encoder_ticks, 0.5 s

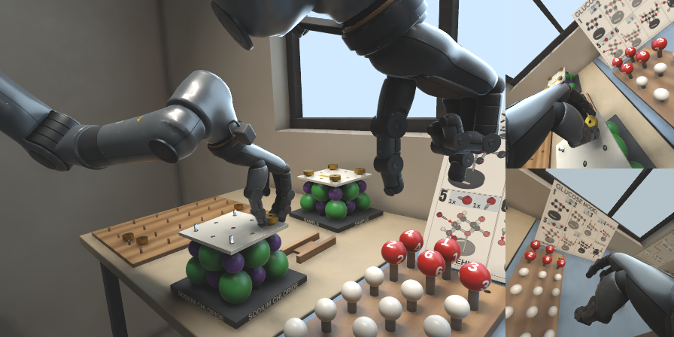R joints 47 111 -71 133 46 -48 86, 502 -400 243, 0 0 -100, 92 -40 0, 40, tips 17 8 124, 27 84 125, 6 44 75, -13 40 67. L joints 42 6 -64 89 4 -91 79, 528 -116 128, 0 0 -100, -100 -9 0, 18, tips 17 -30 123, 25 -65 125, 6 -64 124, -13 -40 59. Torso joints 734. Base. Camera 174 -570 329, 57 80 -20, 80 -59 -8
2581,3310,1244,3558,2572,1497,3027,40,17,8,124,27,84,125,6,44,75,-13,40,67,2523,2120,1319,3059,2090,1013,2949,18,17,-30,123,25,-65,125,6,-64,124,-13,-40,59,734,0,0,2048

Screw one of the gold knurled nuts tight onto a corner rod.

2581,3310,1243,3557,2570,1498,3028,39,17,8,124,27,84,125,6,44,75,-13,41,67,2591,2329,1314,3161,2508,1392,2298,3,18,-46,118,24,-57,122,6,-58,122,-13,-41,57,735,0,0,2048
